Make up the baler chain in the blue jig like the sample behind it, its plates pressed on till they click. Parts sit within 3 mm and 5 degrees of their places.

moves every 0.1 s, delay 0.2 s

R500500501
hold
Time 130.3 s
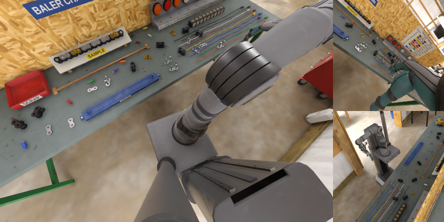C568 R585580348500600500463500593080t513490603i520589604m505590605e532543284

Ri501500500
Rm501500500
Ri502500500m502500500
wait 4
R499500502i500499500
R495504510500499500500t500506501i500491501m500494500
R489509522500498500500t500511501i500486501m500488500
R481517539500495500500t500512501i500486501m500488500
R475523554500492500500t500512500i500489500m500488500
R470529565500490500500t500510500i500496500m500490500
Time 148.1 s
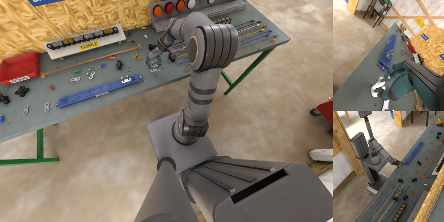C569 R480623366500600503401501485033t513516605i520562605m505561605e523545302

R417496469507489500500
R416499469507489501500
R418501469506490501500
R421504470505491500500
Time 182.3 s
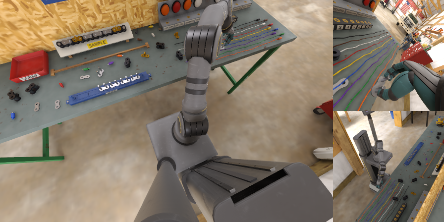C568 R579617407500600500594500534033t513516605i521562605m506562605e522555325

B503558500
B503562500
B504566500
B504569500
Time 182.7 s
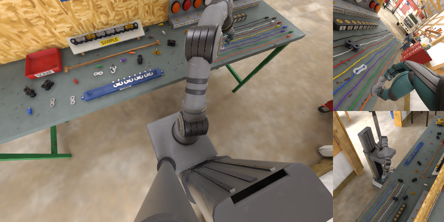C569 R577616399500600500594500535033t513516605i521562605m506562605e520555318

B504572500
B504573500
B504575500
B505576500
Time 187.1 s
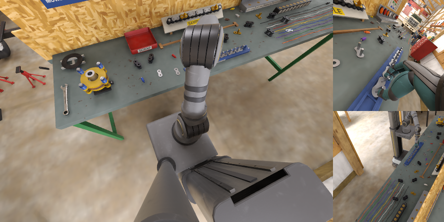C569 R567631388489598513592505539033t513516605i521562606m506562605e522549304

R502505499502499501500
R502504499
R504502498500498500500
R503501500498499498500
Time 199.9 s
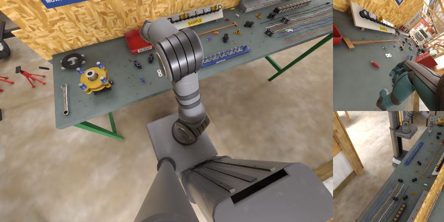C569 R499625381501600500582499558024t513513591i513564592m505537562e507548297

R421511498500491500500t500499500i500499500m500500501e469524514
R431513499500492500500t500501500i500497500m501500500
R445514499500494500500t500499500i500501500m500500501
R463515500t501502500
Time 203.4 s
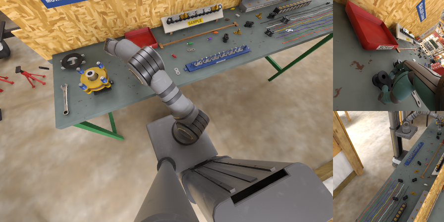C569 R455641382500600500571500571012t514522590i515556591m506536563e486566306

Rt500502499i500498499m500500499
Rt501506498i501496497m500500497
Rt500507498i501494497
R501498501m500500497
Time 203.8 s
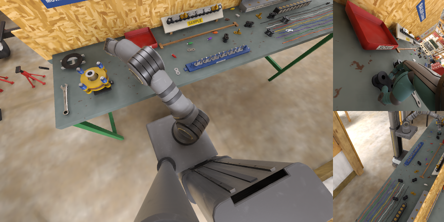C569 R455641382500600500571500571011t514521590i515554591m506536562e486566306

R501489501500499500500t500507498i501492497m500500497
R503477500500498500500
R513462500500493501500m500500497
R527453500500488501500
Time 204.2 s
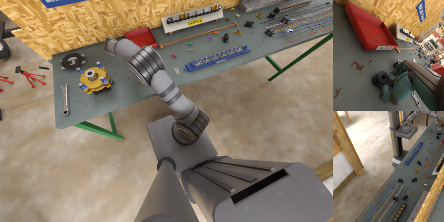C569 R455639382500600499570500572009t514523590i515553591m506537558e487565306

R548458500500481500500
R566470499500476500500m500500498
R578484498500472500500
R583493498500470500500
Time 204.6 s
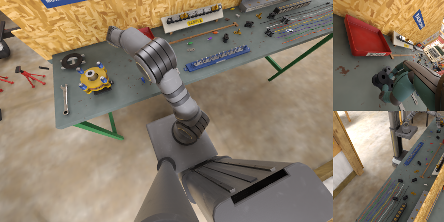C569 R464627382500600500559501580009t514523591i515553591m506537556e495557302

R583498498500468500500m500501498
R581500500500468500500
R575500506500470500500
R570499514500472500500
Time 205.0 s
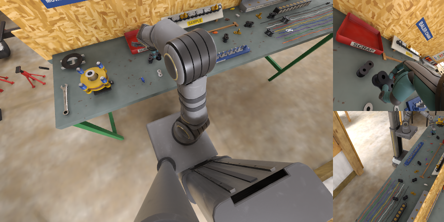C569 R490624382499600499530501596009t514523591i515553591m506537554e513545293

R568499517501473500500
R570499514501474499500e524500507
R572499506502475499500
R573498494501477500500t501508496i501493498
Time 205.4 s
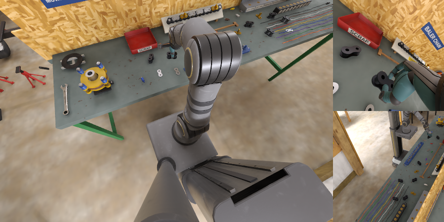C569 R512625385499600498499502600009t514523591i515552591m506538553e522543289

R572498486502478500500
R562498484502481500500
R550500486502485500500
R533504492
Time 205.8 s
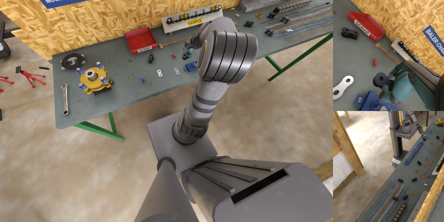C569 R534625383500600499474501597009t514523591i515552591m506538553e530543290

R518507496500495500500
R508506499
hold
hold
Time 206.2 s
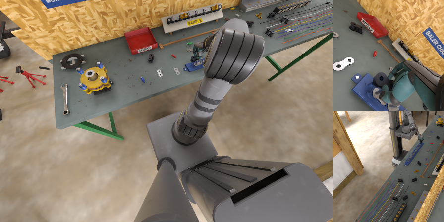C569 R545626381500600500464500593009t514523591i515552591m506538553e533544291

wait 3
R499500501
R498500501
hold
R499500500
hold
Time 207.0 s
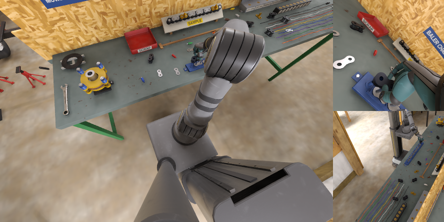C569 R545627381500600500464500593009t514523591i515552591m506538553e534544292

hold
R500498501496501502500
R500497501491501503500
R500497502486502504500
R501497501484502505500
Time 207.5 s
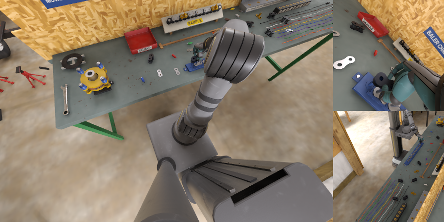C569 R545627380499600499464500593009t514523591i515552591m506538553e534544292

R501498501484503505500
R501498501485503504500
R501499501487502503500
R501499501491501502500
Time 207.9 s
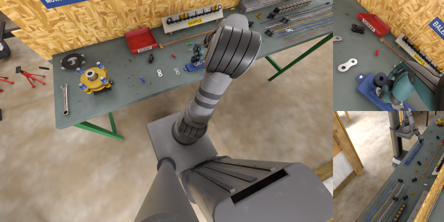C569 R545626380494599484465513593009t514523591i515552591m506538553e535546297

hold
R500499500497500501500t502509495i501494499
hold
hold
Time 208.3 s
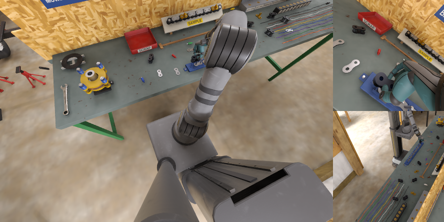C569 R545626380491596472467523591009t514523591i515552591m506538553e536548301

hold
hold
R500501500505500502500i501492496
R501502500508499504500
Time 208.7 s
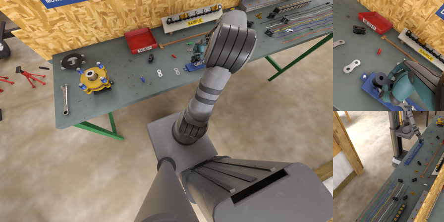C569 R545626380490595471467524591009t515524591i515553593m506538553e536548302

R501504500508499504500
R500505500
R500507500
R500508501
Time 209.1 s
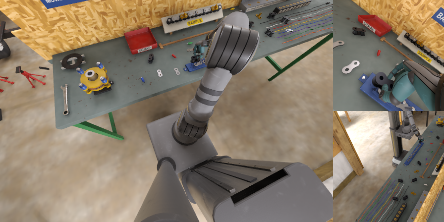C569 R545626380487597478465517592009t515523591i515553592m506538553e537547300

R500510500
R500511500
R500514500
R500516500
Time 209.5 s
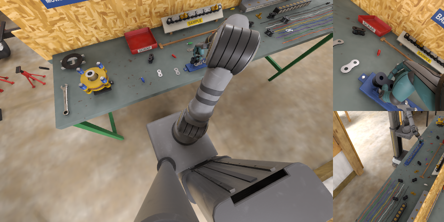C569 R545629380487597479465516592009t515523591i515553592m506538553e537548301

R500515500
R500512501
hold
hold
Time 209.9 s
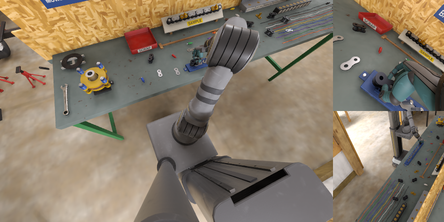C569 R545634380487597478465516592009t515523591i515553592m506538553e538549302

hold
R500500500
hold
hold
Rt500504498i501496499
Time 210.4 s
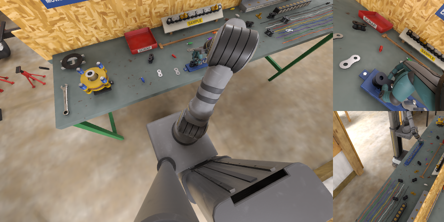C569 R545635380487597479465516592009t515523591i515553592m506538553e538549303

Rt499500500i500499500
Rt500499500i500501500
R500497500t500498500i500502500
R500488500t500497500i500502500
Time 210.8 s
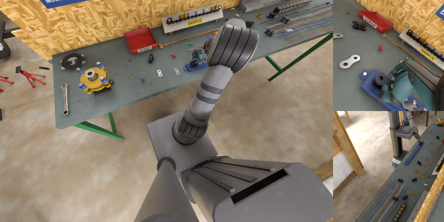C569 R545635380487597479465516592010t515523591i515553592m506538553e538549303

R497480501500499500500t500497500i500503500
R481478505502494501500t499494500i499507499m500499503
R461482510504489501500t499496499m500499506
R440490515507481501500t499498499m500498506
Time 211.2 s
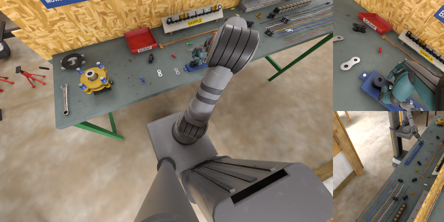C569 R545632380487597479464516592014t515520591i515556592m506538553e538548302

R426495518509475501500m500500505
R418498520510469501500m500500504
R416499520511466500500
R415499520511465500500
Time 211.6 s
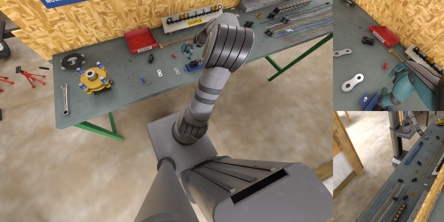C569 R523628386491598484442508581019t514517590i514562591m506536560e534548303

R415499520511465499500
R417500519510467499500
R422503519508470498500
R433508516507475498500
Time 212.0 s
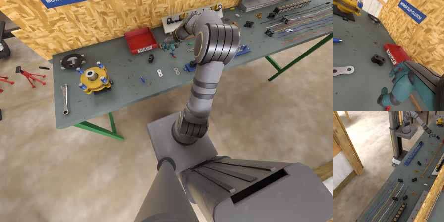C569 R499628391496600492418501557019t514517590i514562591m506536562e531551309

R446513513505481498500
R465517508504488499500
R481517504502493500500
R493512502
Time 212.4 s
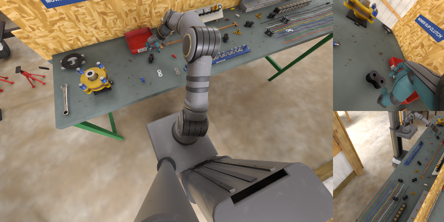C569 R477632397500600499405500531019t514517590i514562591m506536562e524560321

hold
hold
R500500500
hold
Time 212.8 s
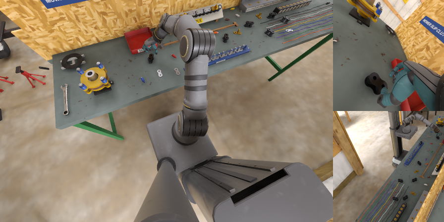C569 R475635397500600500404500529019t514517590i514562591m506536562e524562322

hold
R499504497500499500500
R499509494500499499500
R498515493
R499517495
R499515497
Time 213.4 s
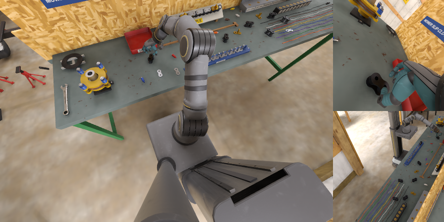C569 R475636396500600500404500528019t514517590i514562591m506536562e524562322

R500511499
hold
R501503500
hold
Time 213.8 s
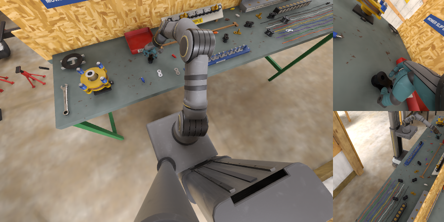C569 R474641395500600500404500528019t514517590i514562591m506536562e524563323

hold
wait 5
Rt501505500i501495500
hold
Ri501495500
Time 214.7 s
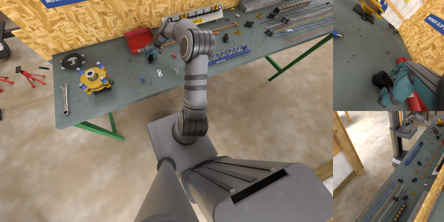C569 R475642395500600500404500528019t514517590i514562591m506536562e524563323

Ri500495500
Rt500502500i500495500
Rt500502500i500495500
Rt499499499i500499499
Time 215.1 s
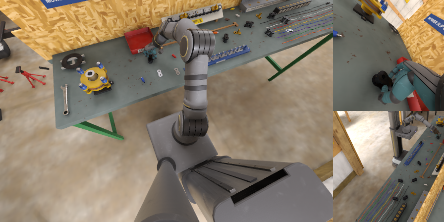C569 R475642395500600500404500528011t514522591i515555592m506536562e524563323

Rt500503498i501496497m500500499
R501500499t500506497i501494496m500500497
hold
R501493500t501507498i501493498m500500497
R501481500i501492498m500500497
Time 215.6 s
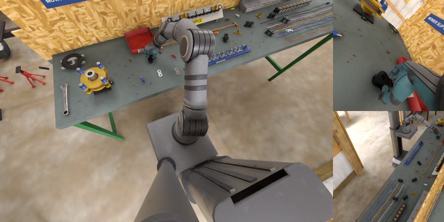C569 R475642395500600500404500528009t514523590i515553591m506536561e524563323

R508467500500503500500
R521455498500508500500m500500497
R541455496500514500500
R561465494500519500500
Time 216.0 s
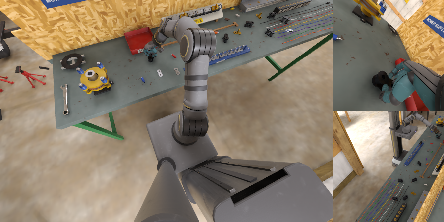C569 R475637395500600500404500528009t515523590i515554592m506536557e524561321

R576479492500523500500m500501498
R584490491499525501500
R587496490499527500500
R588499490499528500500
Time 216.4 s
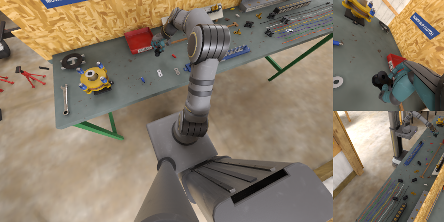C569 R491625394500600500411500545009t515523590i515554592m506536555e529553312

R588500490500528500500
R588500491500528500500
R587500491500526500500
R584500491500524499500
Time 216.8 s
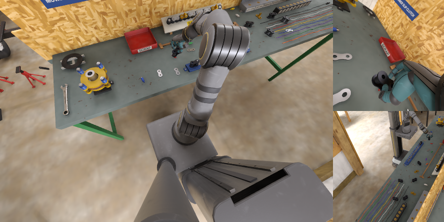C569 R519625391500600500429500570009t515523590i515554592m506537553e534548303

R577500491500520499500
R567500493500516499500
R550502495500511500500
R532506497499507500500
